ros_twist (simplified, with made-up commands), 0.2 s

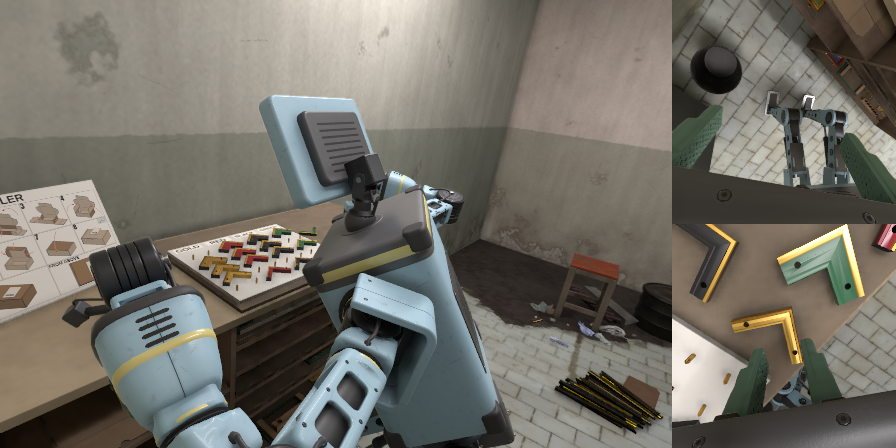R 185 -581 954, 0 0 -100, -94 -35 0, 32. L 371 384 1042, 1 -26 -97, 0 -97 26, 110. Base. Camera 69 822 1486, 13 -93 -34, -98 -18 11

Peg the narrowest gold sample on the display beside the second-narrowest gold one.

right_twist: {linear: {x: 0.000, y: 0.000, z: 0.000}, angular: {x: 0.00, y: 0.00, z: 0.00}}
right_gripper: {position: 0.032}
left_twist: {linear: {x: 0.000, y: 0.000, z: 0.000}, angular: {x: 0.00, y: 0.00, z: 0.00}}
left_gripper: {position: 0.110}
cmd_vel: {linear: {x: -0.012, y: 0.036}, angular: {z: -0.05}}
